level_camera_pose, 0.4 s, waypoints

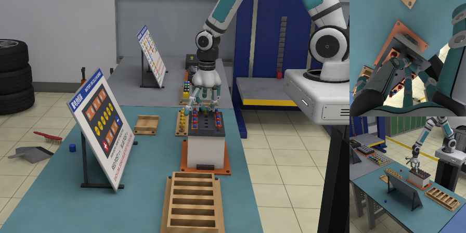R 119 526 1528, 0 100 0, 94 0 -34, 5, tips 0 -6 146, 110 -36 130, 5 10 145, -7 12 146, -112 -37 129. Base. Camera 684, 0 34 94, 100 -1 0
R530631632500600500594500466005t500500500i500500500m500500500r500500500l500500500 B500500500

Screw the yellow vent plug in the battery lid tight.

R530631632500600500594500466009t500497500i501500500m501501499r499502501
